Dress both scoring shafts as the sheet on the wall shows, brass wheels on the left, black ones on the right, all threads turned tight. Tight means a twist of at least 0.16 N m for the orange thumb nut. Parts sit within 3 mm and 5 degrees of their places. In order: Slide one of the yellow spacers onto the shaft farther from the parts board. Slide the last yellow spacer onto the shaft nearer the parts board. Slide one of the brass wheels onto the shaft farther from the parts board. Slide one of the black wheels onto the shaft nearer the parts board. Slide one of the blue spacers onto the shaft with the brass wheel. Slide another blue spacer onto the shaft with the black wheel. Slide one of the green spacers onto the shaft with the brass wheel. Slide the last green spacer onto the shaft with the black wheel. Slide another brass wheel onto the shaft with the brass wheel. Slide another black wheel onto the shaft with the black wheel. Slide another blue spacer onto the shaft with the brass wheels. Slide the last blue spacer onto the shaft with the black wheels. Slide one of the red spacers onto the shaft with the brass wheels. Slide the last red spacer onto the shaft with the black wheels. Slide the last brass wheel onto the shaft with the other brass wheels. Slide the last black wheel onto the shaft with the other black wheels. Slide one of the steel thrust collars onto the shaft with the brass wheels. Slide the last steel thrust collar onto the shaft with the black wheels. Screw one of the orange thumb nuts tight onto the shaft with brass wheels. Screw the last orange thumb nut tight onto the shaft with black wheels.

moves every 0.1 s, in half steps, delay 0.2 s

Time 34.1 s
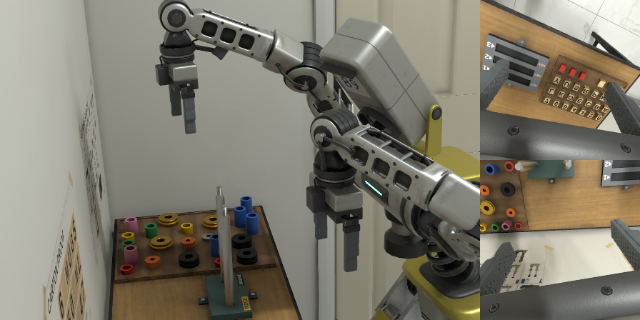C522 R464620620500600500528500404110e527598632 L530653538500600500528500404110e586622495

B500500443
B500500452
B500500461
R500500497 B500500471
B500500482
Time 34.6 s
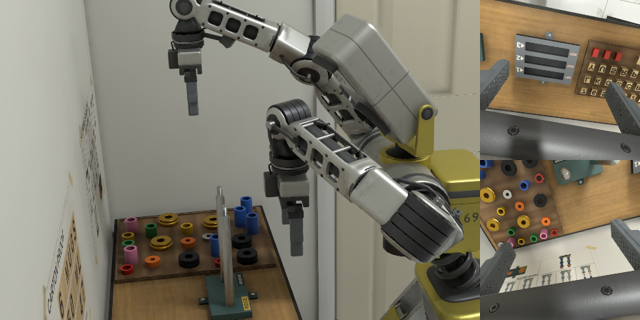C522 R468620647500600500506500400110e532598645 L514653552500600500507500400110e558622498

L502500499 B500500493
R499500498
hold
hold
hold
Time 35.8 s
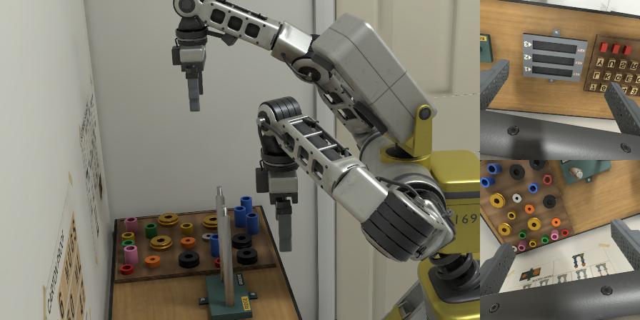C522 R469621653500600500499500400110e533598648 L511653555500600500502500400110e551622500

R491508534503518500500
R493510540503522500500
R493510545503524500500
R493510550503526500500
R493510555504528502500e486508508
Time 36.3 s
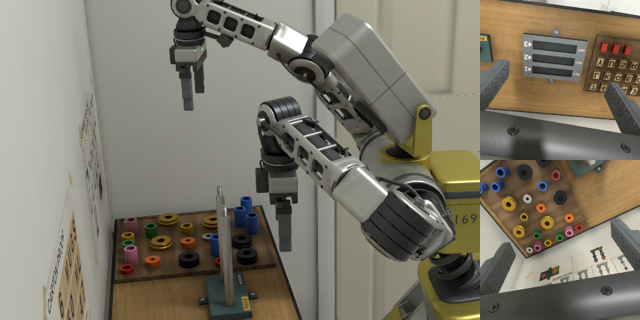C522 R467622662500600502484502401110e531598650 L511653555500600500502500400110e551622500

R495512561506530501500e485510506
R498512564506534501500e484508509
R499514568506536501500e486508511
R503516570508538501500e483510510
R505516574508542501500e483512510
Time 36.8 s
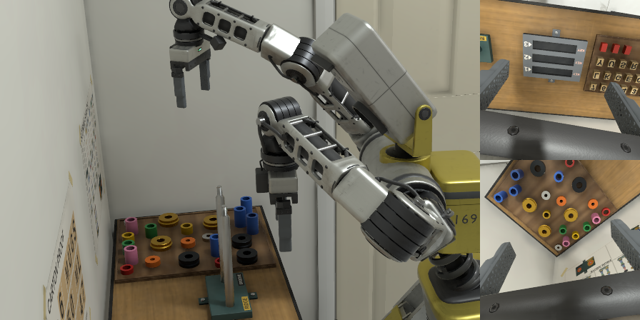C522 R465625677500600506457505410110e527600653 L511653555500600500502500400110e551622500

R509514573508544501500e481514512
R511516572510544500500e480516510
R513516568511546502500e478518507
R515516566511550502500e476522505
R515516561514550502500e475524504
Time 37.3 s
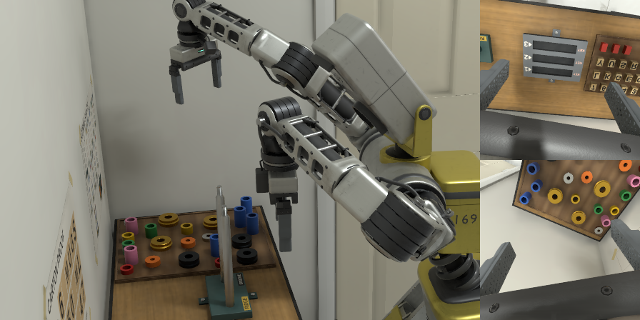C522 R467630697503599513425511434110e522604656 L511653555500600500502500400110e551622500

R516516555517552502500e476528501
R517512547518552504500e473534498
R515510541516552505500e472536499
R514510535518552507500e472538496
R513508530522554509500e472542493
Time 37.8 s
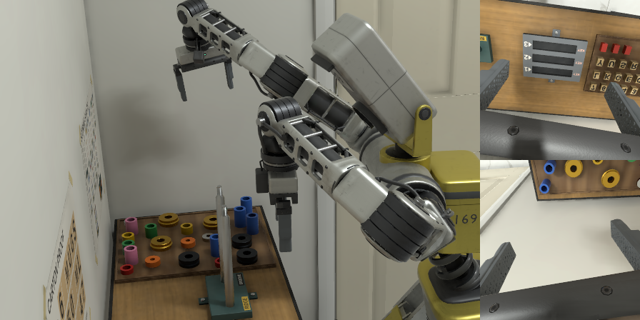C522 R471634713509597523403514479110e516611657 L511653555500600500502500400110e551622500

R511504524526552511500e474546492
R507500520525548514500e475548494
R506496518525544516500e476548495
R505490516526538518500e478546494
R502486513526532521500e481546494
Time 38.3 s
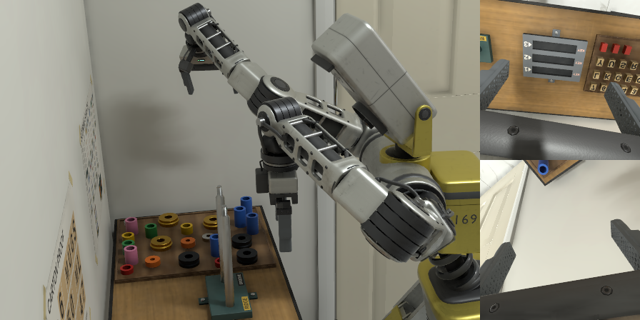C522 R474635721514592537404503529110e508622656 L511653555500600500502500400110e551622500

R501480512525526524500e483546498
R498474511525516526500e486544501
R496466508526508528500e487542500
R492456503528500527500e490542500
R489448496530492527500e490542503
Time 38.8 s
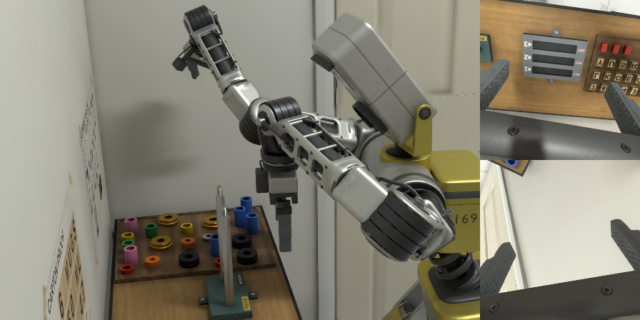C522 R475630724508584554419474552110e503635655 L511653555500600500502500400110e551622500

R485444486533486528500e489542506
R482438473535480526500e492546503
R479434458538476524500e494544505
R474434442542472523500e496546501
R469436426546468521500e495546504
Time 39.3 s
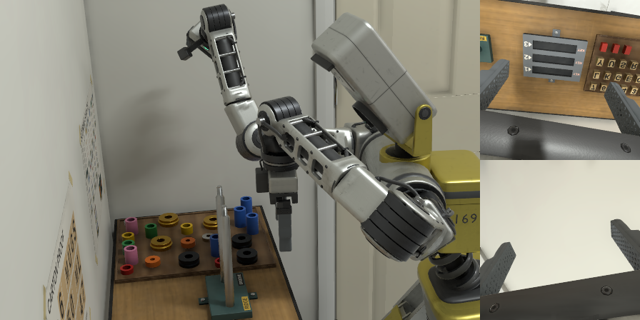C522 R472616721482563575426440532110e501646655 L511653555500600500502500400110e551622500

R468440407546464518500e498548504 Le502494499
R469448388549460516500e499548506
R470454373552458513500e500548507
R474450365557456513500e499536518
R483444360564454515500e497528532
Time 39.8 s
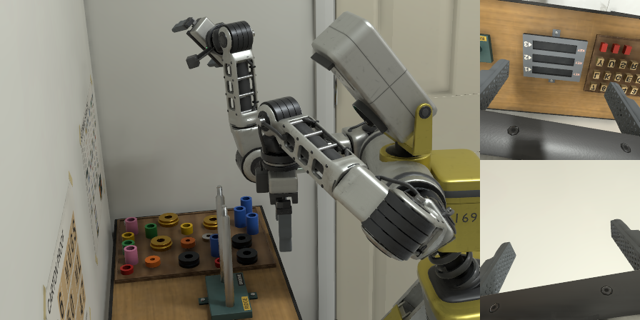C522 R464599699447521582438424480110e500659656 L511653555500600500502500400110e551622500

R493432363573456521500e493514558
R501420374579460526500e491492584
R509420398579468526500e493470605
R513432423572476523500e501458612
R513448440566480518500e510456610
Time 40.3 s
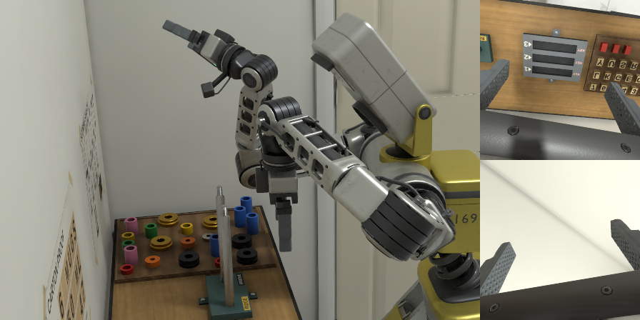C522 R460582661420466550470451418110e499665668 L511653555500600500502500400110e551622500

R509466451562482513500e520454607 Le502502499
R503486460556484508500e530454607
R497504472551486502500e539454603
R494520485549486496500e549460603
R493530498546488495500e557464597
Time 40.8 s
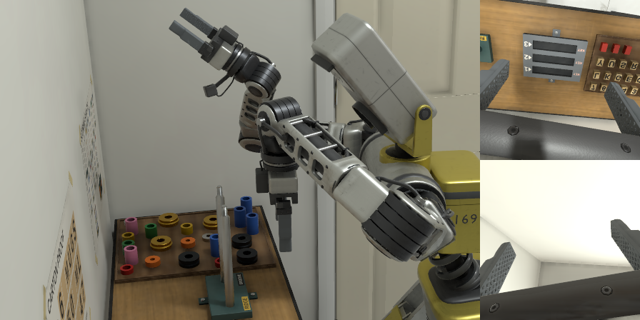C522 R462572644422437503491506401110e502653697 L511653555500600500502500400110e551622500

R496532508542490499500e565466591
R504528512542490506500e569474583
R516518511545490517500e567484570
R527512502548492527500e562486556
R534512489552494536500e552492543
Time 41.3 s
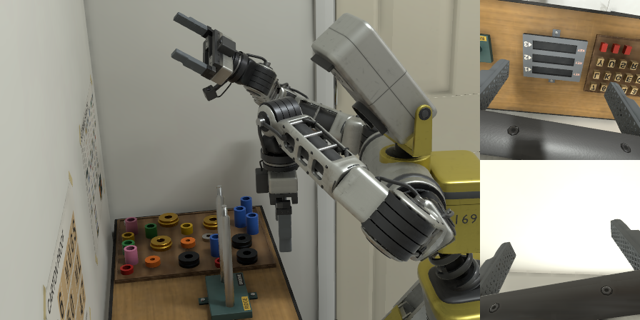C522 R461580642423444469501547412110e517645722 L511653555500600500502500400110e551622500

R539520479555496541500e541498532
R535534474558496541500e536496525
R528550471561498539500e531498522
R521566474565500534500e528500517
R512578479566502531500e525504516
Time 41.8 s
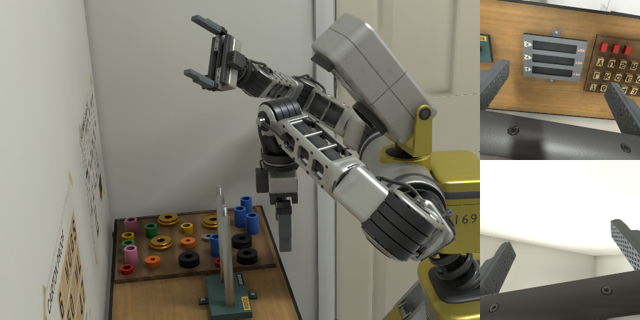C522 R470586639444446437483582445110e531643733 L511653555500600500502500400110e551622500

R502588489565504527500
R494596499563506521500
R488600511562508516500e522504513
R482600523561508515500
R475602536560512510500
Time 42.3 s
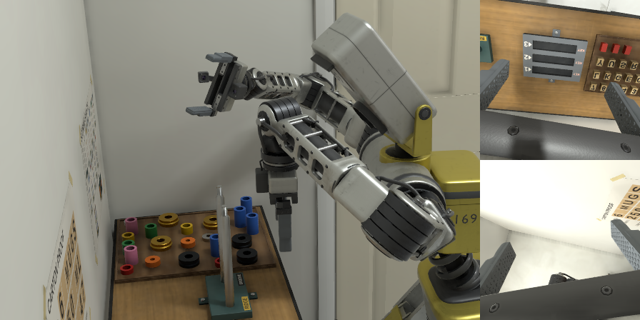C522 R472608635452478415458591500110e538643738 L511653555500600500502500400110e551622500

R473600545558514507500
R473592555555514507500
R472588563552514503500
R473582568550516500500
R477574572547516500500
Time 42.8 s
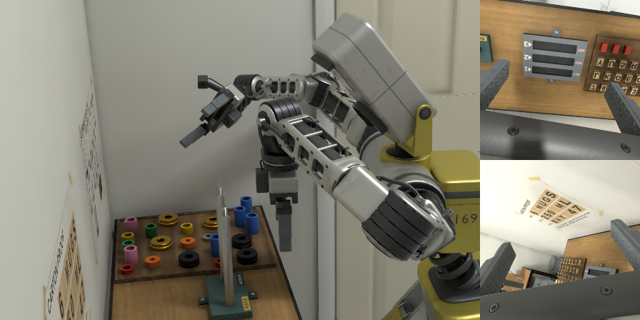C522 R466635646443520420453571552110e544644741 L511653555500600500502500400110e551622500

R479566576544516499500
R480562577540518497500
R485554576538518497500
R489546573535516496500
R491538569532516496500
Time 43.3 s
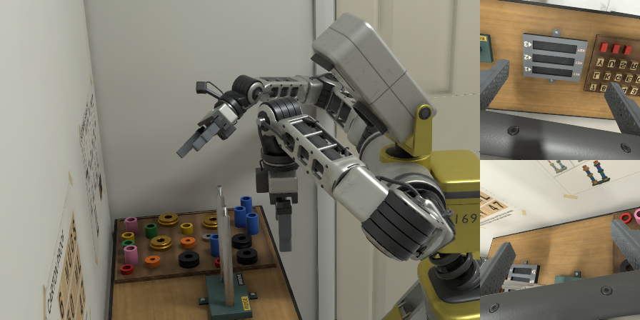C522 R459655666433550445463542583110e548645743 L511653555500600500502500400110e551622500

R492534566528516497500
R495528561525514496500
R499524556522512496500
R500520550520512497500
R499516543518510497500
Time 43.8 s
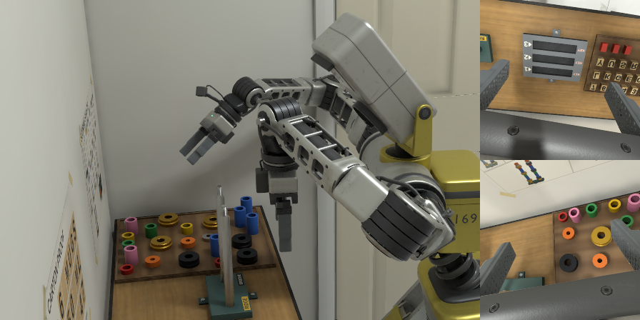C522 R457666684429564472477517596110e551647744 L511653555500600500502500400110e551622500

R501512534513508498500
R502510529510508497500
R501508522509506498500
R501504514
R500502507503502500500
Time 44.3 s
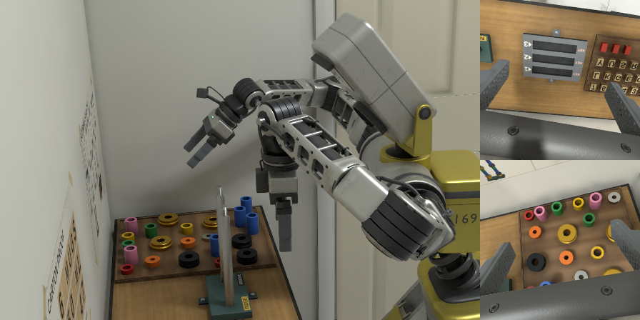C522 R457670695428569488486503599110e552648744 L511653555500600500502500400110e551622500

R500500503
hold
hold
R498516504500504500460
R493534510500512500460
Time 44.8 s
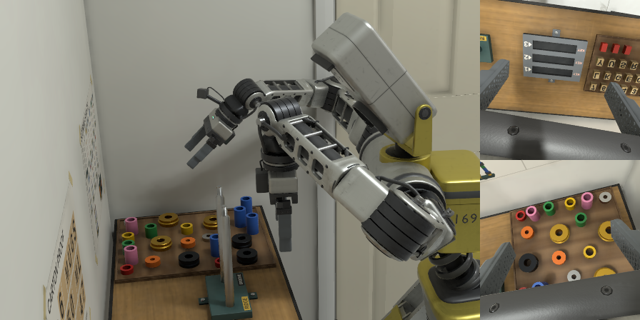C522 R457670697428569491488500599110e553648744 L511653555500600500502500400110e551622500

R489562518500522500460
R484588525499532498466
R482600529500536500500e474506492
R482602529500536500500e467504490
R482600529500536500500
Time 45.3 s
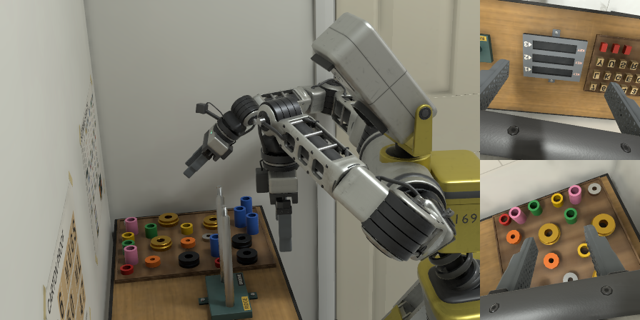C522 R455683701428570503504500600043e551650744 L511653555500600500502500400110e551622500

R485596526500534500500
R488572521500526500500
R492544513500518500500
R496520505
hold
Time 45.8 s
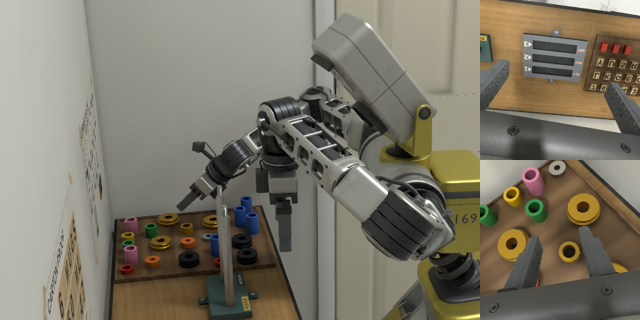C522 R450709708433570524534500594043e541653740 L511653555500600500502500400110e551622500

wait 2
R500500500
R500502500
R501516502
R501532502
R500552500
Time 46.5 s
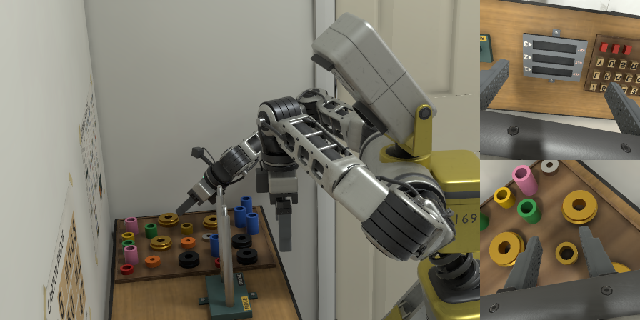C522 R450711709433570527537500593043e539654740 L511653555500600500502500400110e551622500

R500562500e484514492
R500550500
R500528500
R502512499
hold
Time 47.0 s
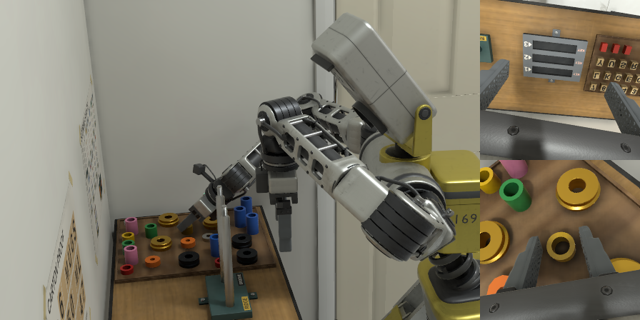C522 R450724709433570527537500593043e536657738 L511653555500600500502500400110e551622500

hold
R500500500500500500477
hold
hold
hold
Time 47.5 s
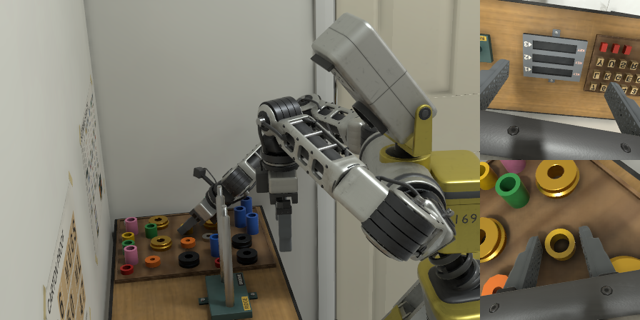C522 R450725709433570527537500593036e536658738 L511653555500600500502500400110e551622500

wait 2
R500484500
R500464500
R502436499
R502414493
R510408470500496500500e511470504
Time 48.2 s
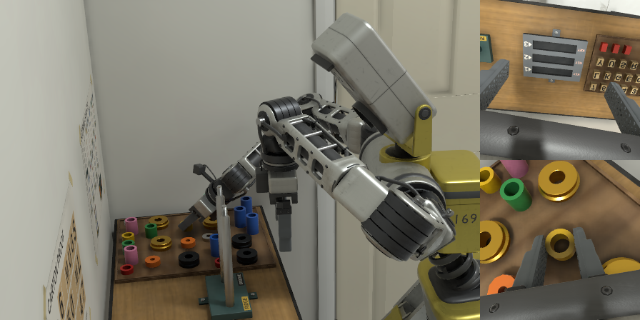C522 R450722709433570527537500593031e537657738 L511653555500600500502500400110e551622500

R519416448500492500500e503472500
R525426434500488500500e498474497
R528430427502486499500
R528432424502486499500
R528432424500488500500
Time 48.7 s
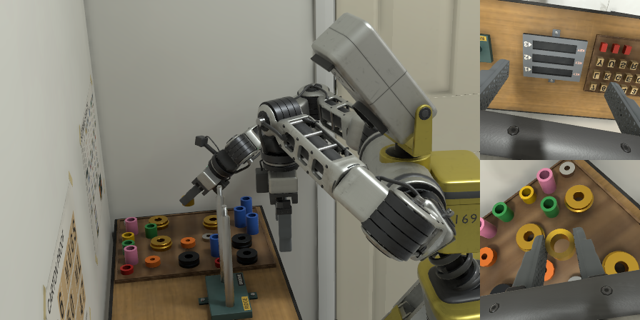C522 R454699699432570523532500595031e539650739 L511653555500600500502500400110e551622500

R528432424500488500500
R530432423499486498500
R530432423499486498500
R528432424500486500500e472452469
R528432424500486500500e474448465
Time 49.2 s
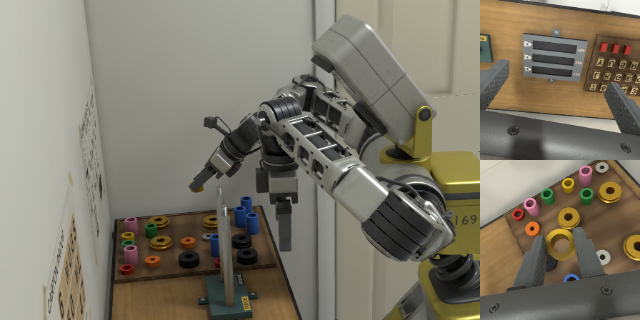C522 R462680678430570514520500598031e533642735 L511653555500600500502500400110e551622500

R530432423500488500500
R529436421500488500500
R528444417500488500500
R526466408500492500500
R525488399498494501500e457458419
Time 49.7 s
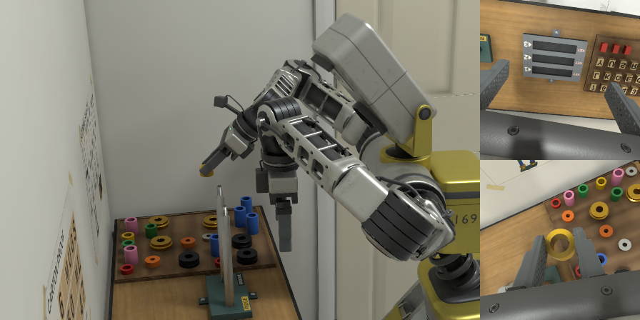C522 R470662657429570506507499600031e526629724 L511653555500600500502500400110e551622500

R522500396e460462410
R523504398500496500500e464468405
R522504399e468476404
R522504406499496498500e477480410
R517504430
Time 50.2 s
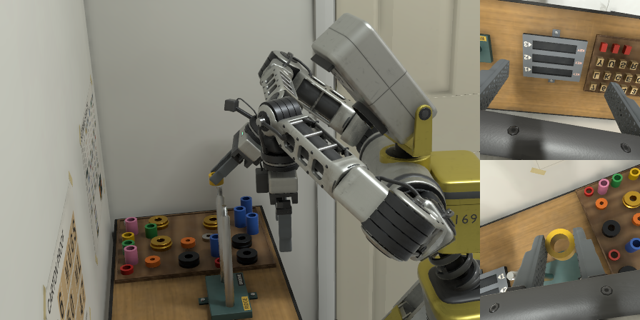C522 R477658631428570502502499600031e515619702 L511653555500600500502500400110e551622500

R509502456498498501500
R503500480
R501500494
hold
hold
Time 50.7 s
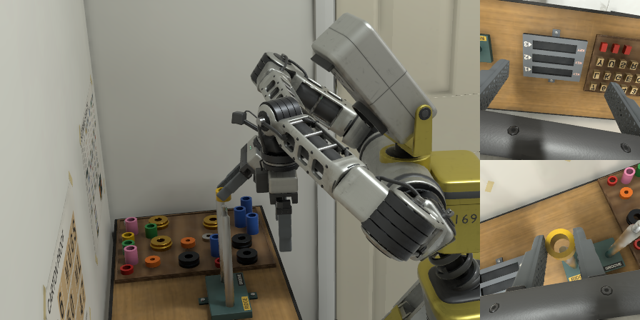C522 R481658614428570500500500600031e511615685 L511653555500600500502500400110e551622500

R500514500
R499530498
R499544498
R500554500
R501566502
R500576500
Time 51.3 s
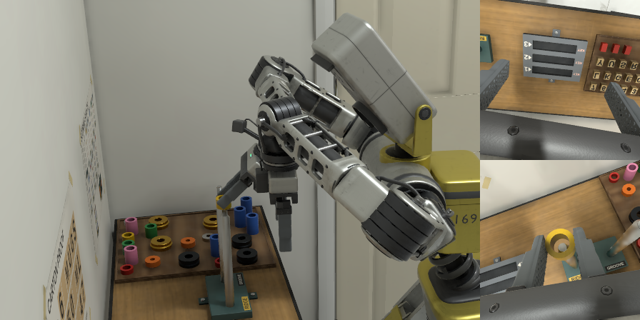C522 R480664614428570500500500600031e510618685 L511653555500600500502500400110e551622500

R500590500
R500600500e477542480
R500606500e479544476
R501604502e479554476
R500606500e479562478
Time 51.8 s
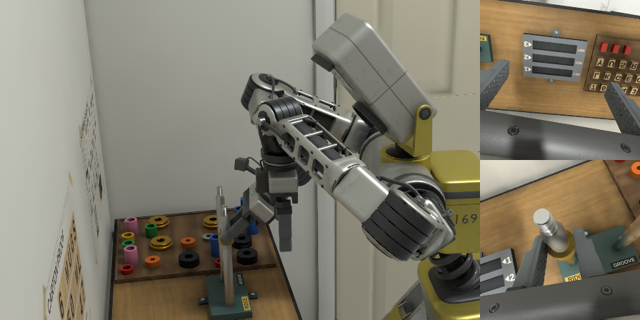C522 R481687614428570500500500600031e504628681 L511653555500600500502500400110e551622500

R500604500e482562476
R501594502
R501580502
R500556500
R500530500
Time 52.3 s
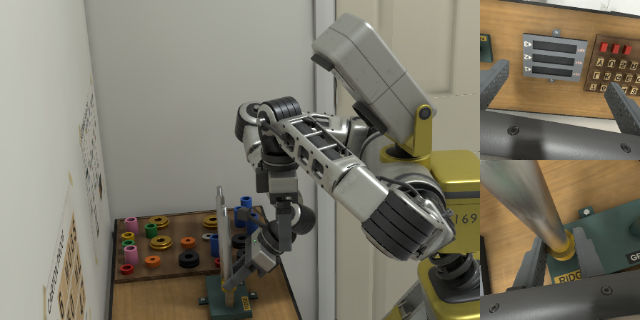C522 R481715614428570500500500600031e499643674 L511653555500600500502500400110e551622500

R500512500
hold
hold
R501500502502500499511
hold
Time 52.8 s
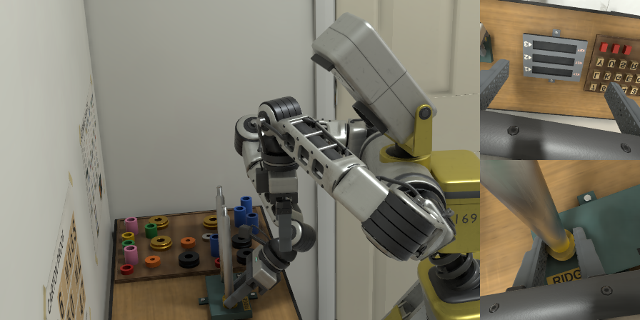C522 R481723614428569500500500600031e498649673 L511653555500600500502500400110e551622500

R500500500500500500500
hold
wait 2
R514492499499500496500
R530482500499500488500
R549468506501500482500e504472509
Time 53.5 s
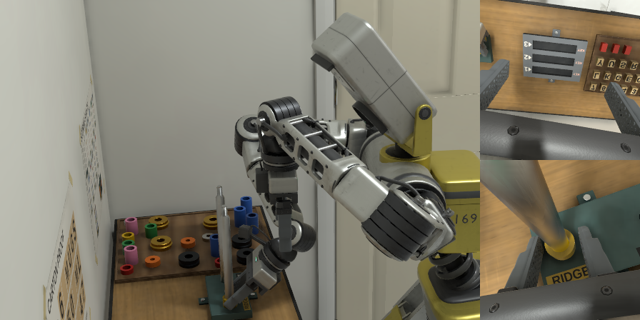C522 R481723614429570500500500600042e498649673 L511653555500600500502500400110e551622500

R558462517500502477503
R539466543499508478500
R512476573500512483500
R495484596499514486500
R488488604499516488500e534480612
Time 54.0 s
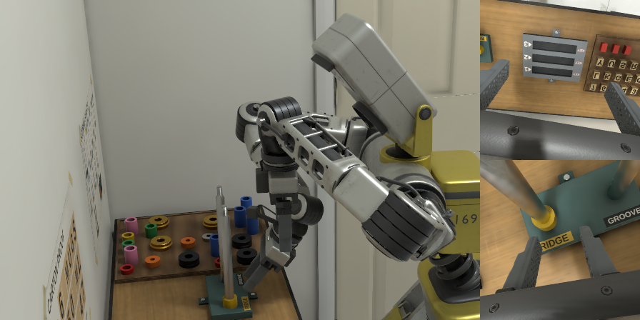C522 R492714621442581502504500600045e499643679 L511653555500600500502500400110e551622500

R483492608500520493500e541484609
R480494610501522494500e549492603
R477496610500524497500
R476500608502526499500
R472500606502528499500
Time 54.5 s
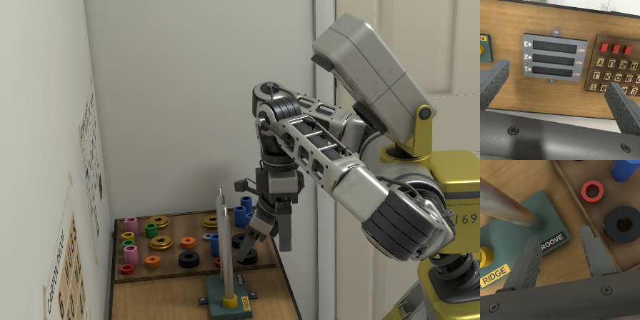C522 R488712650450586511521500598045e509640709 L511653555500600500502500400110e551622500

R465500604501528502500e558506564
R448500594502526503500
R429498578505524506500
R411500559506524508500
R399500543506522511500e474498475
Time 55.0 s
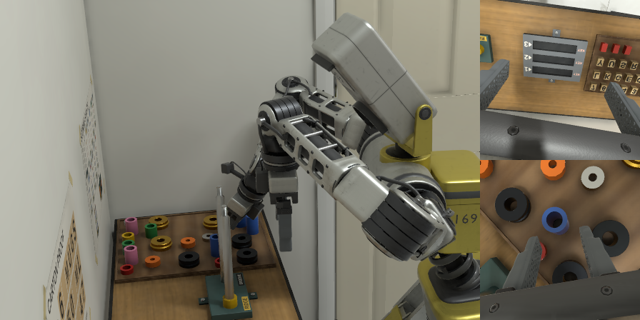C522 R477712677453585524545500589045e524642728 L511653555500600500502500400110e551622500

R395498533506520511500
R394498532507520510500
R394500529507520510500
R394498529508518511500
R394498529508518511500e453514440
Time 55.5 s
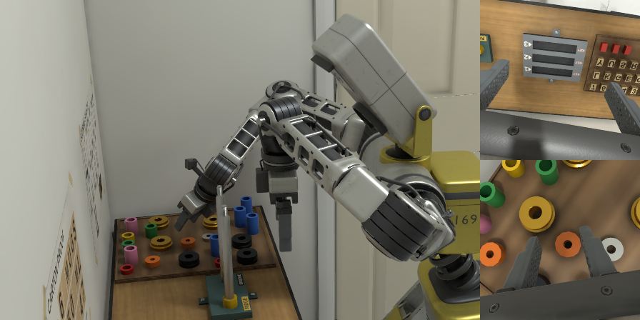C522 R449712688453579538562499578045e518643722 L511653555500600500502500400110e551622500

R394500529507518510500e450516430
R399500528509518508500
R406500525509518508500
R428500517506512508500
R452500509504508505500
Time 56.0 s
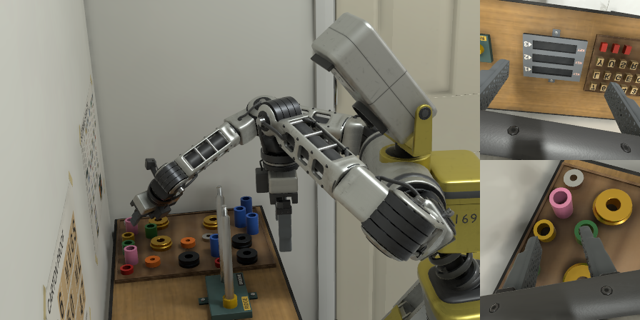C522 R421712697455572553575499566045e506648706 L511653555500600500502500400110e551622500

R474500502
R490500497
hold
hold
hold
hold
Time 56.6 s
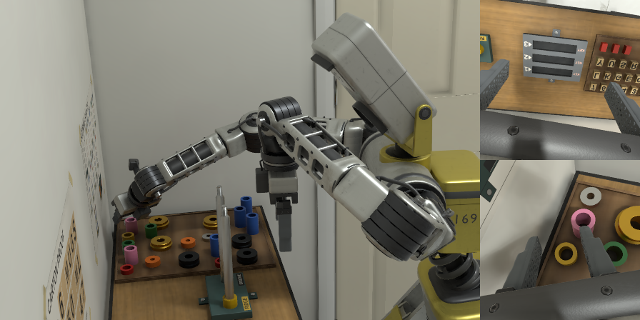C522 R412712700456570557579500562045e501654694 L511653555500600500502500400110e551622500

R500516500
R500532500
R500552497
R500560497
R500548500
R500526500
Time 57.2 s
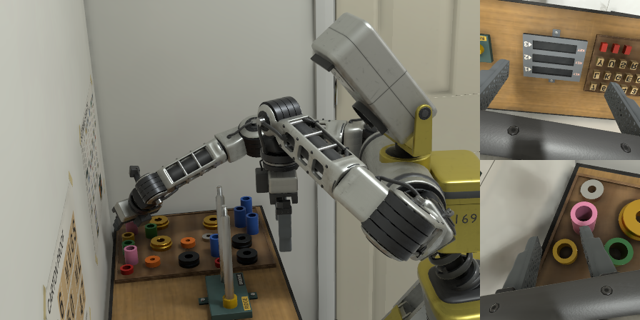C522 R412718699456570557579500562045e501657693 L511653555500600500502500400110e551622500

R500512500
hold
hold
R502498499500500500476
hold
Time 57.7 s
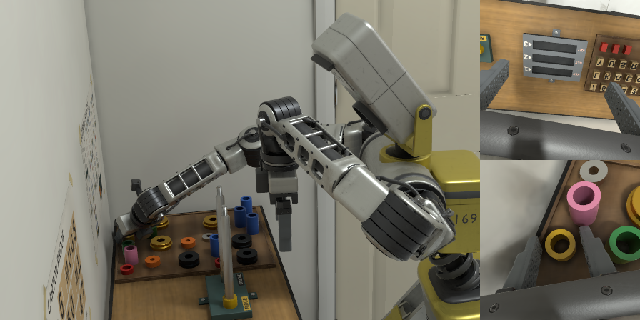C522 R412725699456570557579500562045e500662691 L511653555500600500502500400110e551622500

hold
R498500501
hold
hold
hold
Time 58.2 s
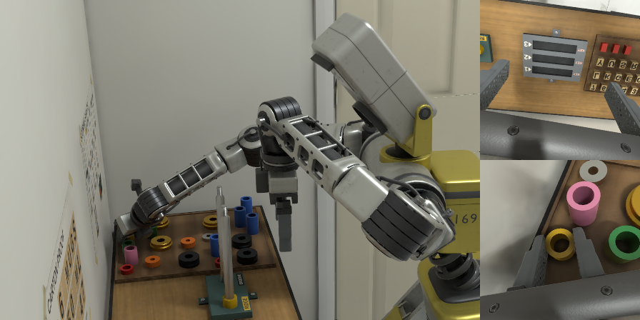C522 R412725699456570557579500562030e500662691 L511653555500600500502500400110e551622500

R500482500
R502460499
R503430498
R508410491500498500500
R530408473500490500500
